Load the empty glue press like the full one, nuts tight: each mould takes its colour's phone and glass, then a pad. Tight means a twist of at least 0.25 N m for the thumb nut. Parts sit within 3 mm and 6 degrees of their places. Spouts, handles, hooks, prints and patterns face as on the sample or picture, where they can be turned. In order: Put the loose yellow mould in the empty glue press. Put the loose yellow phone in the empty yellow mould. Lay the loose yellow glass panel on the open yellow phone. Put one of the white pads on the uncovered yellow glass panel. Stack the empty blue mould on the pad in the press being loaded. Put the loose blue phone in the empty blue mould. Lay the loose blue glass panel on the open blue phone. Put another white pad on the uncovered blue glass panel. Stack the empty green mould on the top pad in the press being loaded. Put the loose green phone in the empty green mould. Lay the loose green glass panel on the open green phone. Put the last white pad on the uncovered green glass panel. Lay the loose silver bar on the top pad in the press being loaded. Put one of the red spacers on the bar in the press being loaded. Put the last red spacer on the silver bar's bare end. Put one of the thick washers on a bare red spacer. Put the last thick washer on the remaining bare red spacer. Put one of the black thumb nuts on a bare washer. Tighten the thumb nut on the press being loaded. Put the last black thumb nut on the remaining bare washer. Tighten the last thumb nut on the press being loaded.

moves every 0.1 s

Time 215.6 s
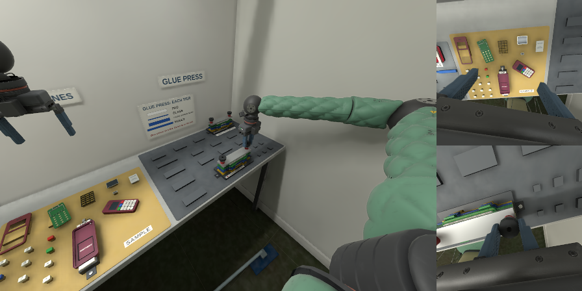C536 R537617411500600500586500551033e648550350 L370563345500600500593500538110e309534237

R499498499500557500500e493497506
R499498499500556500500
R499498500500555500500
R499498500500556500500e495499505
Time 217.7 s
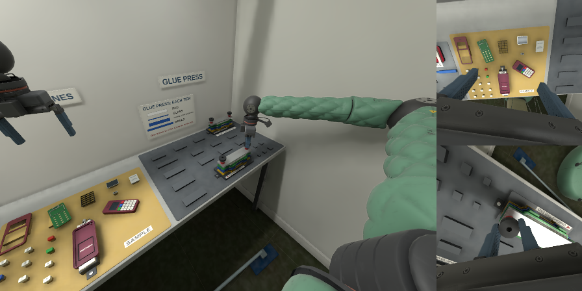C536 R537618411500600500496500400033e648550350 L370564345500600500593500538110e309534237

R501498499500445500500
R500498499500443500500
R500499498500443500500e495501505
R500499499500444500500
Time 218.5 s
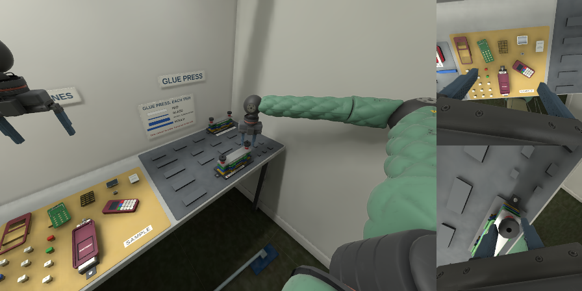C536 R537617411500600500600500499043e648550350 L370563345500600500593500538110e309534237

R500498499500445500500
R500498499501444500500
R500499498501444500500e494500505
R500498498500444500500
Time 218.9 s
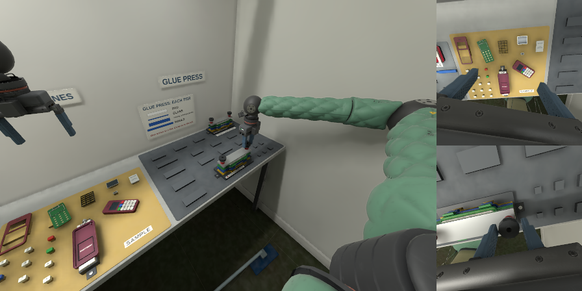C536 R537617411500600500570500571043e648550350 L370564345500600500593500538110e309534237

R500498499500445500500
R500499499500444500500e495500505
R500499499500445500500
R500498499500444500500
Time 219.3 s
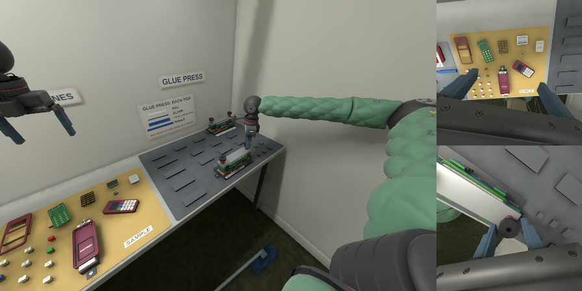C536 R537618411500600500498500600043e648550350 L370564345500600500593500537110e309534237

R500499499500443500500e495500505
R499498499501444500500
R499497499501445500500
R500498498500445500500e496500504
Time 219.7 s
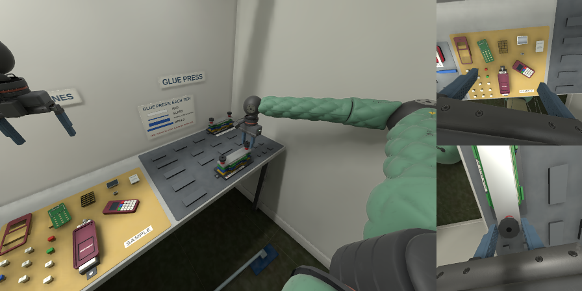C536 R537618411500600500426500568043e648551350 L370564345500600500593500538110e309534237

R500498499500444500500
R500498499500443500500
R500499499500444500500e495501505
R500499499500444500500
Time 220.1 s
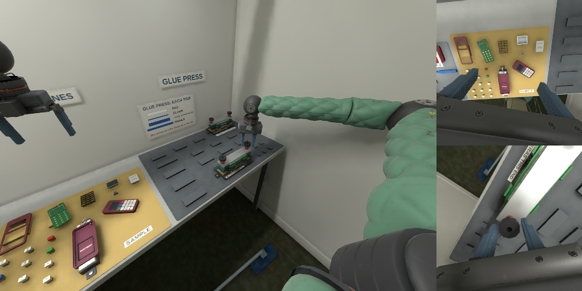C536 R537617411500600500400500494043e648551350 L370564345500600500593500538110e309534237

R500498499500444500500e496498504
R500498498500443500500
R499498498500463500484
R499498499500506500500
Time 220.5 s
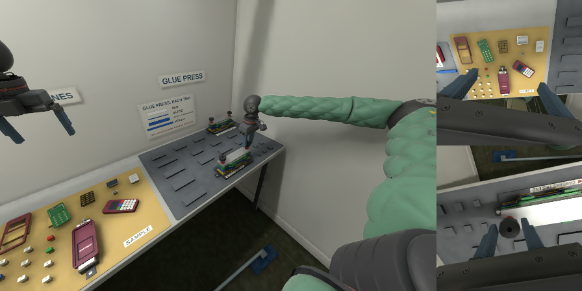C536 R537617411500600500428500431043e648550350 L370563345500600500593500538110e309534237

R500499499501541500500e496498504
R500499499501555500500
R500499499500557500500
R500499499500556500500e495501505
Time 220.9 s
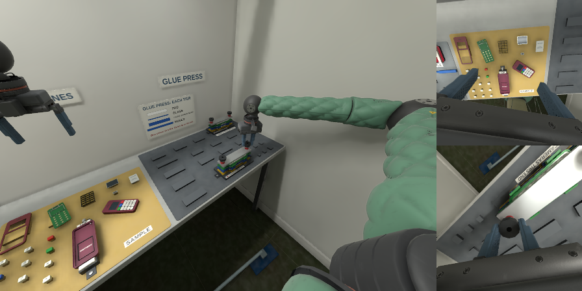C536 R537617411500600500400500490034e648551350 L370563345500600500593500538110e309534237

R500499499500556500500
R500499499500555500500e496498504
R500499499500556500500
R500499499500556500500
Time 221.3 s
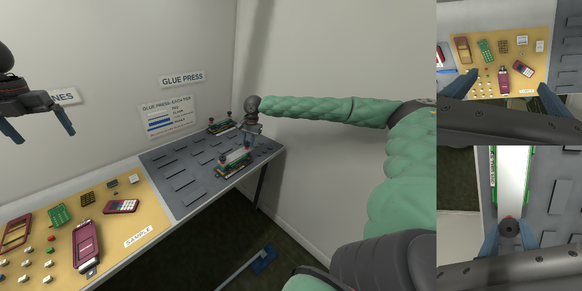C536 R537617411500600500424500565034e648550350 L370564345500600500593500538110e309534237

R500499499500556500500e496499504
R500499499500555500500
R500499499500556500500
R500499499500556500500e495499505
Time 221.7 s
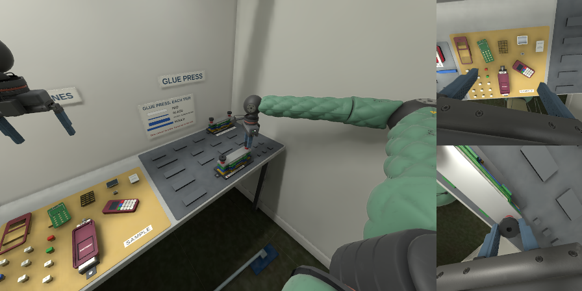C536 R537617411500600500494500600034e648550350 L370563345500600500593500538110e309534237

R500499499500556500500
R500499499500556500500
R500499499500555500500e496499504
R500499499500556500500
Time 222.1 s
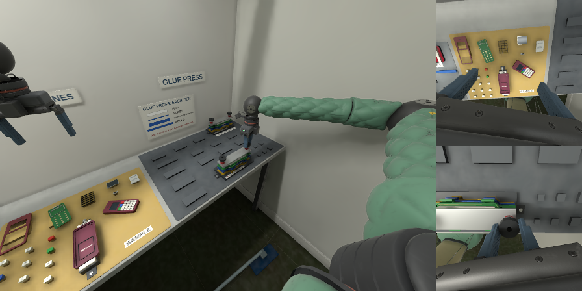C536 R537618411500600500568500574034e648551350 L370564345500600500593500538110e309534237

R500499499500556500500
R500499499500556500500e495500505
R500499499500555500500
R500499499500555500500e496497504
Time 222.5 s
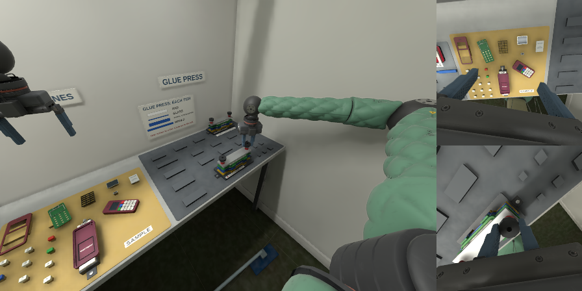C536 R537618411500600500600500502034e648551350 L370564345500600500593500537110e309534237

R500499499500555500500
R500499499500556500500
R500499499500556500500e495500505
R500499499500556500500
